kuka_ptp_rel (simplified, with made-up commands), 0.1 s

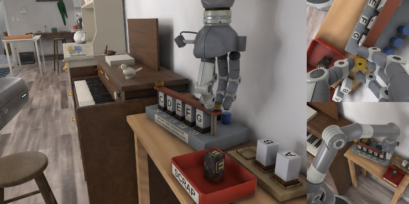R joints -4 34 -17 88 -8 70 -79, 654 -80 932, 0 1 -100, 71 70 0, 22, tips 0 -19 175, 30 6 174, 0 27 179, -30 6 174. Torso joints 691. Camera 436 -642 1130, 12 94 -32, 99 -14 -4

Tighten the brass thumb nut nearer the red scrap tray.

PTP_REL {A1 -2.22, A2 0.61, A3 -3.19, A4 -0.17, A5 1.94, A6 0.80, A7 9.76}
GRIP(7.6)
SET_middle({middle_x 0.0, middle_y 0.6, middle_z 1.1})
SET_ring({ring_x 0.0, ring_y 1.3, ring_z 0.4})
